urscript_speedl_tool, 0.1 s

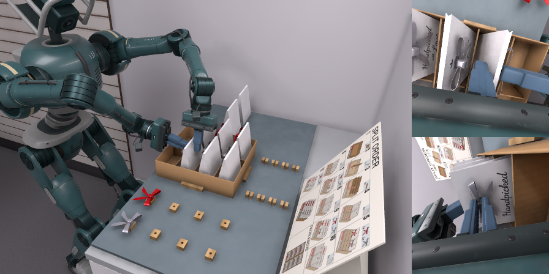R -64 652 928, 90 19 -38, -18 98 7, 7. L -21 651 913, -8 96 -25, -92 2 38, 0. Base. Camera 778, 1 55 83, 100 -1 0

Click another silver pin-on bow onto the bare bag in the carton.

speedl(in_tool([-0.005, -0.004, -0.032, 0.00, 0.00, 0.00]), a=5) # right
rq_move(240) # right
speedl(in_tool([0.000, -0.023, 0.000, 0.00, 0.00, 0.00]), a=5) # left
rq_move(255) # left
set_base([0.000, 0.000, 0.00])
